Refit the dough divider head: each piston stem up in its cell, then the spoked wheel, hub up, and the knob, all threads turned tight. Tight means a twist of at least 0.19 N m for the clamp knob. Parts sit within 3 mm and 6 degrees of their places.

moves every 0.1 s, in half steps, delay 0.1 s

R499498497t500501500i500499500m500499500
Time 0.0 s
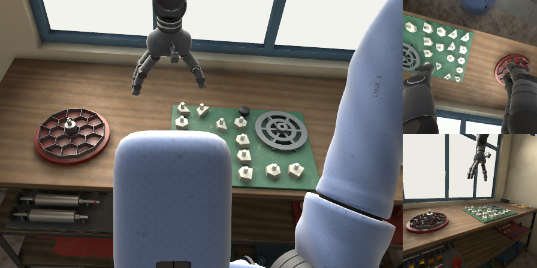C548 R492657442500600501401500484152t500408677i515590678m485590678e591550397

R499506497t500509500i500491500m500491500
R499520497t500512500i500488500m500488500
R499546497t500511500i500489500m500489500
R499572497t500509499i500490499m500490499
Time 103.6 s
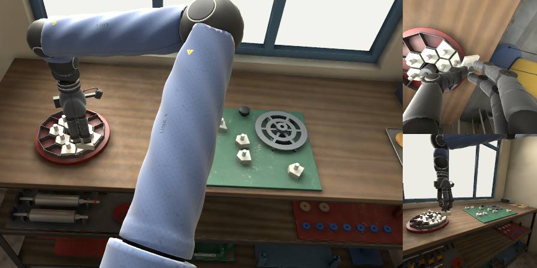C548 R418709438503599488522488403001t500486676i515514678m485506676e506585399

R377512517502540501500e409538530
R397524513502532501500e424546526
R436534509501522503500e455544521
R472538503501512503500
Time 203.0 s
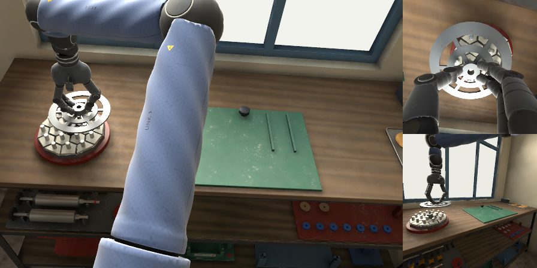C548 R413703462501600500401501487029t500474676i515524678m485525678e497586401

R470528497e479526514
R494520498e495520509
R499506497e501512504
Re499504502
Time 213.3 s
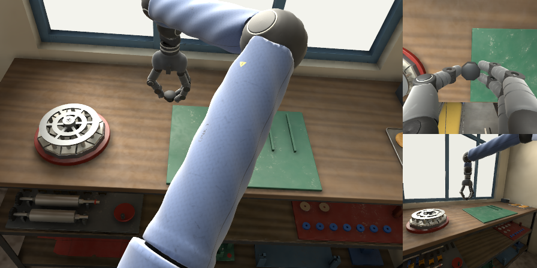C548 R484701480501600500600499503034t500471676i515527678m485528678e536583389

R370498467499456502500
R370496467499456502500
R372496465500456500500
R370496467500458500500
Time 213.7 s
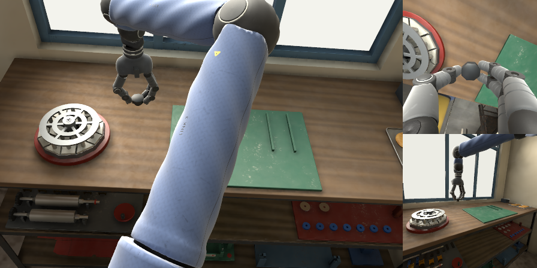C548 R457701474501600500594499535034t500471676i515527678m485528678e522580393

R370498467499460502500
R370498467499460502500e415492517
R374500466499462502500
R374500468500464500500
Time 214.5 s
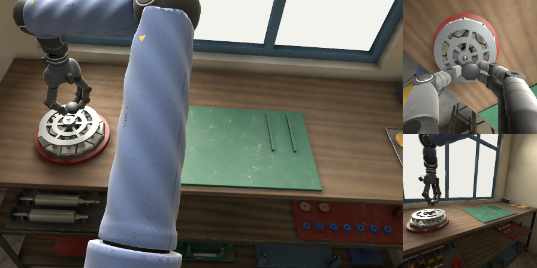C548 R408704462501600499565500576034t500471676i515527678m485528678e489578398

R492522498
hold
R499498497500500500500
hold
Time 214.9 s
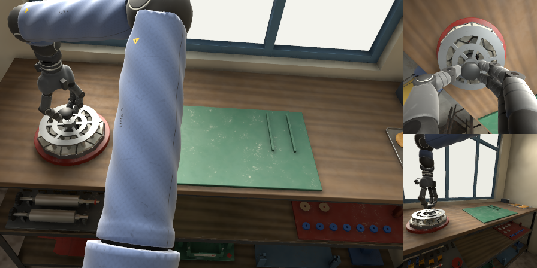C548 R406708462500600500563500578034t500471676i515527678m485528678e489580399

hold
R499498502
R501500503501500498500
R499502502
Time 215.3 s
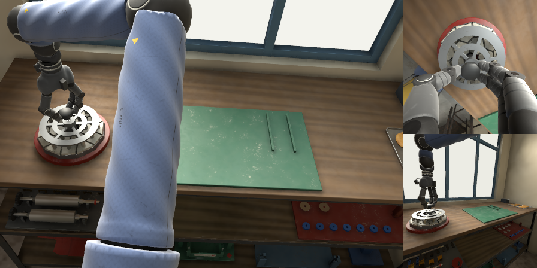C548 R406708462500600500563500578034t500471676i515527678m485528678e488580399

R498504499
R498506499
R499508497
R499508497
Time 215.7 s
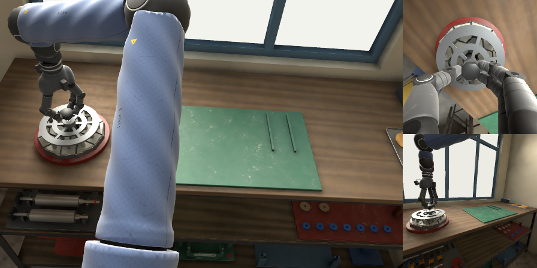C548 R406710462501600500563499578034t500471676i515527678m485528678e488581400

R499508497
R499498497
hold
hold
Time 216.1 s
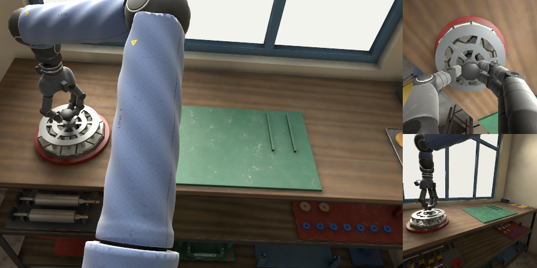C548 R406710462501600500563499578034t500471677i515527678m485528678e488581400

hold
hold
hold
R498498499500524500500
R496498499500550500500
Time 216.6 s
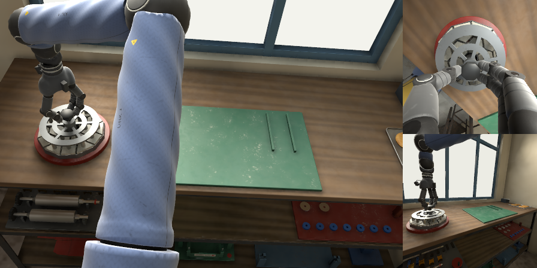C548 R406710462501600500567499574034t500471677i515527678m485528678e488582400

R496498499500576500500
R496498499501596498500
R498498499501606498500
R498498499501606498500
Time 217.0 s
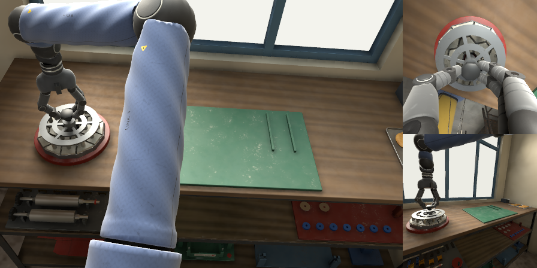C548 R406710462501600500598499519034t500471677i515527678m485528678e492589403

R498498499500606500500
R497498501502608501500
R498498499503606499500e506538513
R498498499501604498500
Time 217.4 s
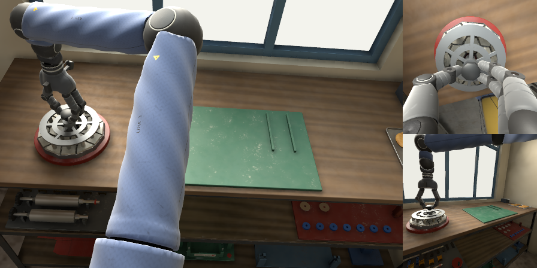C548 R406710463501600500584499445034t500471677i515527678m485528678e495598406

R498498499501602498500
R498498499500602500500
R498498499501602498500
R498498499501602498500t500519493m500485495e502530507
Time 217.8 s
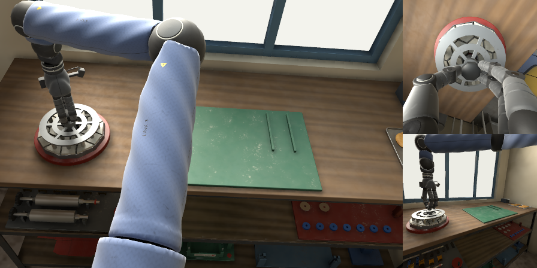C548 R407710463501600499525499403034t500472677i515527678m485528678e497605408

R498498499501602498500
R498498499503596499500
R498498499503592499500e496500501
R498498499501592498500e494492498
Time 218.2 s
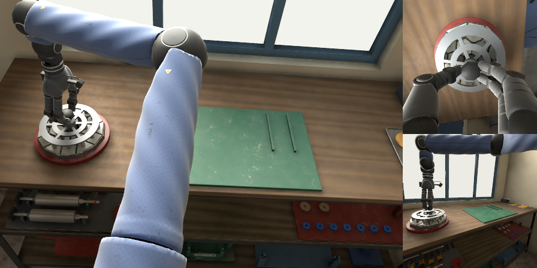C548 R407711463501600500456500410034t500472676i515528678m485528678e498608408

R496498499501598498500
R496498499502600501500e499506502
R496498499503594499500e496494499
R498498499503590499500
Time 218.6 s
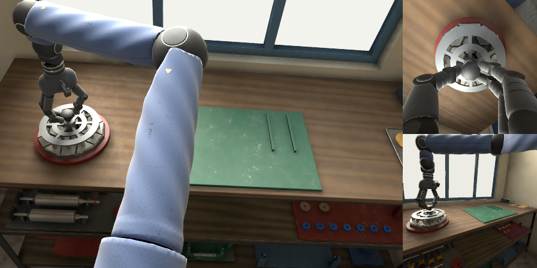C548 R407711462501600500408501460034t500471676i515527678m485528677e498607408

R496498499501590498500e499510502
R498498499500590500500e496492499
R496496499501590498500
R496496499503590499500e497512503
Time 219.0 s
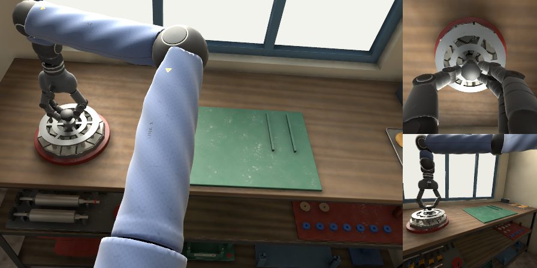C548 R407711462501600499403501524034t500471677i515527678m485528677e498608408

R496496499503590499500e494494500
R498494499501594498500e494490498
R496494499501600498500
R496492499501598498500e497508501
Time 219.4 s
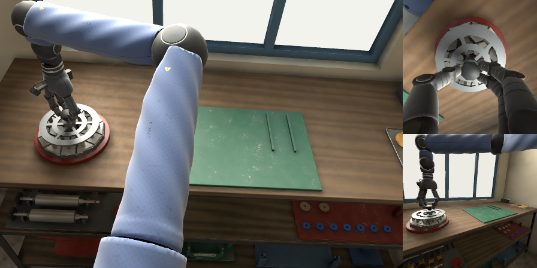C548 R407711462501600500440501580034t500471677i515527678m485527677e499608408

R498492499501594498500e494490498
R496492499501580498500e494492498
R498490499500546500500
R498490499500516500500
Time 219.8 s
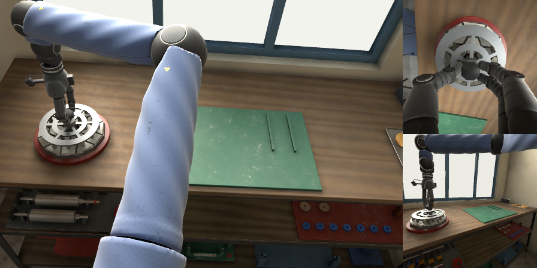C548 R407711462501600499490501599034t500471677i515527678m485527677e498608408

hold
hold
R499496497500500500500
hold
R499496497
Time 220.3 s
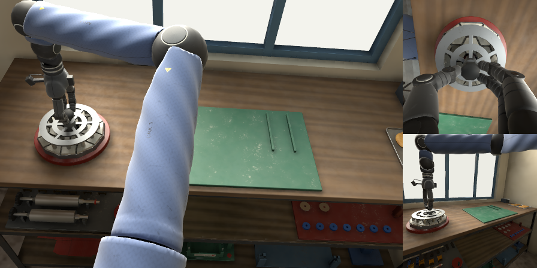C548 R407711462501600500491500600034t500471677i515527678m485527677e499608408

hold
R499498497
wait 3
R498494499500496500500t500517494i500486496m500488497e492492499
R498492499500492500500t500507498i500494499m500495499e489478496
R498492499501492498500t500499500i500501500m500501500e489476494
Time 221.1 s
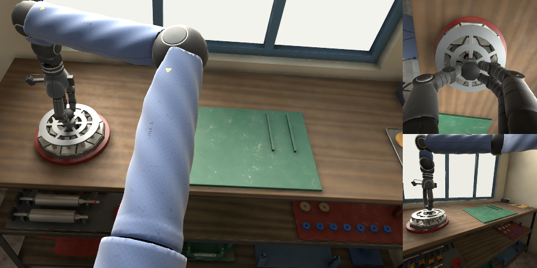C548 R407711462501600500489500599034t500470677i515527678m485527677e498606408

R499492497501492498500t500498500i500502500m500502500e489482496
R499492497500492500500t500498500i500503500m500503500e494496500
R499494497500486500500t500497500i500504500m500504500e499512504
R498500499500454500500t500495500i500507500m500507500
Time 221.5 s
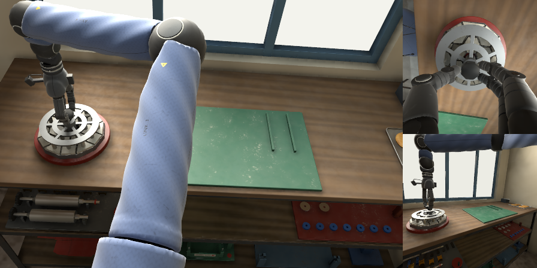C548 R407709462501600500483500599040t500468677i515530679m485530678e498603407

R498502499498420499500m500505500e490486497
R498500499497402501500
R497498497499400502500
R499498497499398502500i500500499e488470492
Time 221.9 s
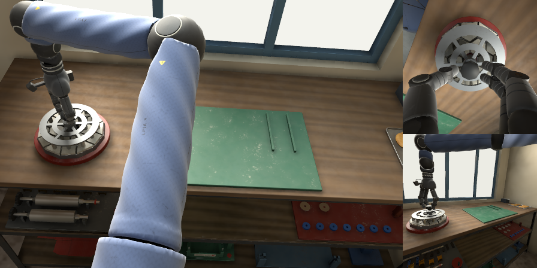C548 R407710462501600499433501574050t500463677i515536679m485535678e496599406

R501498498500396500500
R498498499500394500500
R496500499500394500500e482470490
R498500499499394502500
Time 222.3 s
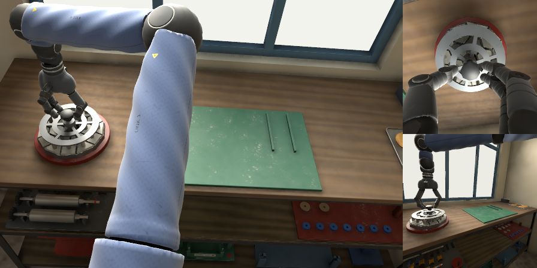C548 R407710462501600500400501507050t500463677i515535678m485535678e493592404

R499498497499396502500e481464488
R499498497499396502500
R499496497500394500500
R497496497500394500500e471464486
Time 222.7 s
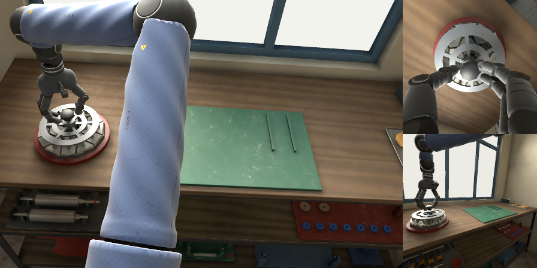C548 R407711462501600500423500436050t500463677i515535678m485535678e489584401

R496496499500394500500
R498496499499392502500
R499498497499390502500e468464481
R501498498499390502500
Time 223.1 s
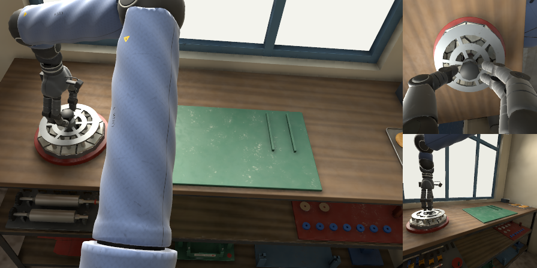C548 R407711462501600500490500400050t500463677i515535678m485535678e483575397

R499498497500390500500
R497496497499390502500e460466481
R499496497499388502500
R499496497499386502500
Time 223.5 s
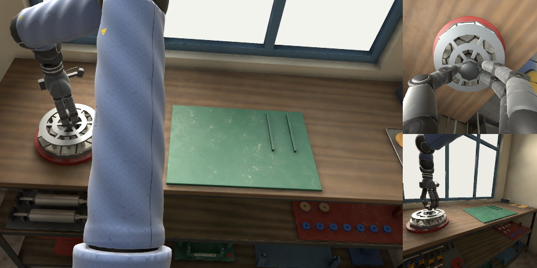C548 R407711462501600500565499424050t500463677i515535678m485535678e475566392

R499498497499386502500
R498498499499386502500e447472475
R499498497499388502500
R499496497500394500500
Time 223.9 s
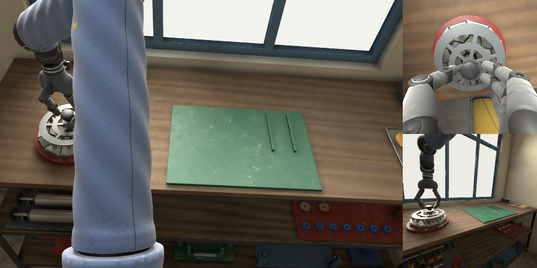C548 R407711462501600500600499497050t500463677i515535678m485535678e465559386

R499496497500400500500e473492491
R498498499499402502500e493504502
R500498500499404502500e502508507
R501498498499426502500e500508506
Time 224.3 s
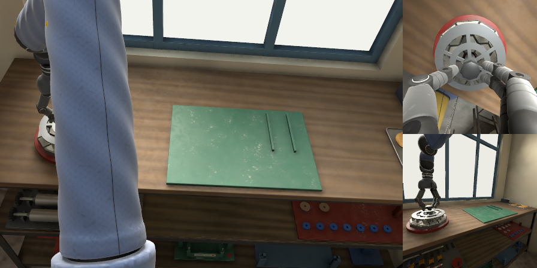C548 R407711462501600500576499565050t500463677i515535678m485535678e461557384

R497496497500462500500
hold
hold
hold
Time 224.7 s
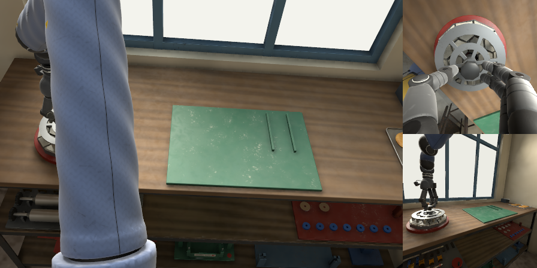C548 R407711462501600500557499582050t500463677i515535678m485535678e461557384

R501498498500504500500t500506499i500496500m500495500e513514512
R499498497500508500500e520518517
R499498497500508500500i500496500e520520517
R498498499500506500500t500505500i500496500m500496500e516518516
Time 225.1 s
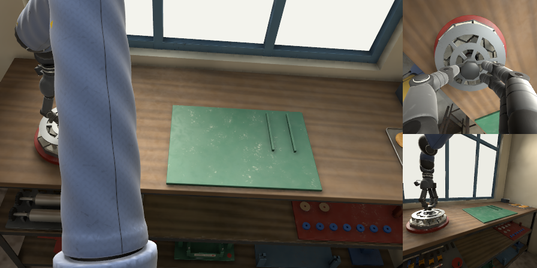C548 R407711462501600500560499580042t500467676i515532678m485532678e464558386

R498498499500506500500i500496500m500496500e516518516
Rt500499500i500496500m500496500e514518515
R498498499500504500500i500496500m500496500
R500498500500506500500t500503499i500499500m500499500
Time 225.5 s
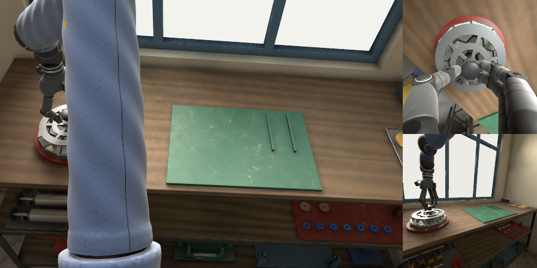C548 R407711462501600500563500578038t500468677i515529678m485528678e467560387

R499498497t500510498i500497499m500497499
R497498497501506498500t500515496i500495498m500494498
R499498497501518498500i500493498m500493498
R498498499500536500500i500492498m500492498
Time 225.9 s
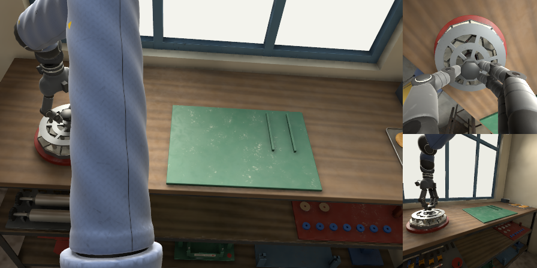C548 R407711462501600500567499574035t500470676i515529678m485527678e468561388

R500498500500570500500i500491498
R500498500501598498500
R500498500501612498500t500512497i500492498
R501498498503616499500
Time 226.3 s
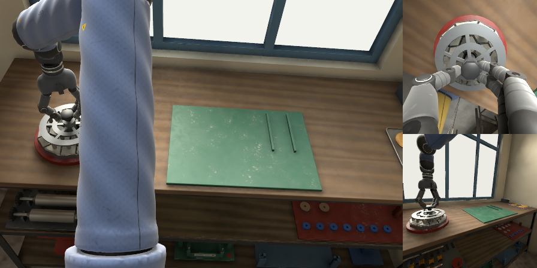C548 R406711462501600499596499529035t500470676i515528678m485527678e476567393

R501498498503614499500
R501498498501612498500e528544524
R501498498501610498500
R499498497501610498500
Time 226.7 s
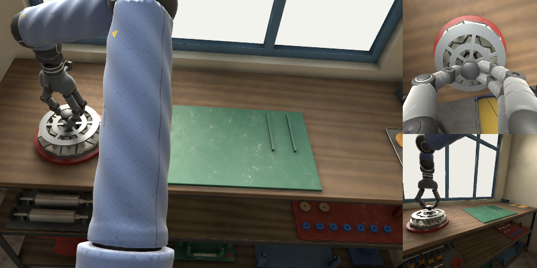C548 R406711462500600500586500450035t500470676i515528678m485526678e484575397

R501498498501610498500
R501498498499610497500
R501498496499608497500e515544519
R499498496501606498500
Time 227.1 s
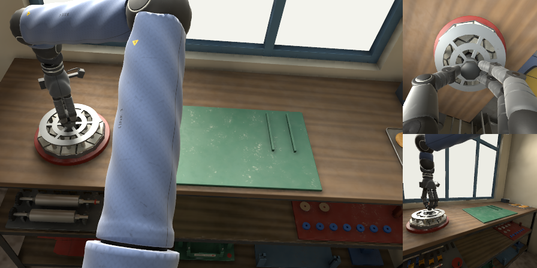C548 R406711462500600500525500403035t500470676i515528678m485526678e490585401

R499498496501604498500
R499498496501604498500
R499498496499604497500e506540514
R499498496499604497500
